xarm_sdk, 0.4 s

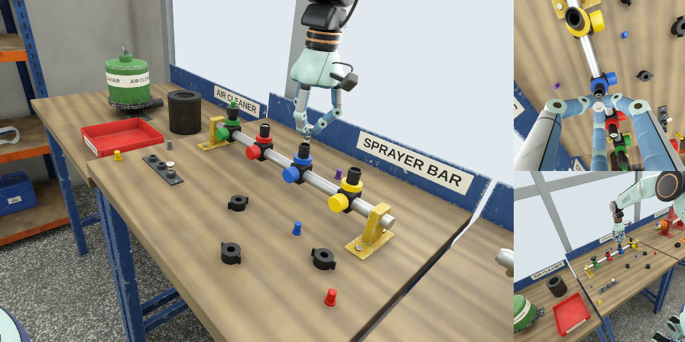R 583 -7 161, 0 0 -100, -65 76 0, 7, tips 0 -13 145, 10 6 144, -9 5 144. Base. Camera 94 -353 395, 62 60 -50, 73 -68 8
arm.set_servo_cartesian([583.4, -6.7, 161.0, 179.9, 0.2, -139.1])
arm.set_gripper_position(42)
arm.move_thumb(0.0, -13.4, 144.8)
arm.move_index(10.0, 5.7, 144.5)
arm.move_middle(-8.5, 4.7, 144.1)
base.move(0.0, 0.0, 0.0)

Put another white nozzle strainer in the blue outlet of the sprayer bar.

arm.set_servo_cartesian([582.2, -6.2, 150.6, 179.9, 0.2, -139.1])
arm.set_gripper_position(0)
arm.move_thumb(0.0, -6.9, 141.7)
arm.move_index(0.5, 0.1, 138.8)
arm.move_middle(-1.5, 1.6, 140.7)
base.move(-0.2, -0.2, 0.0)
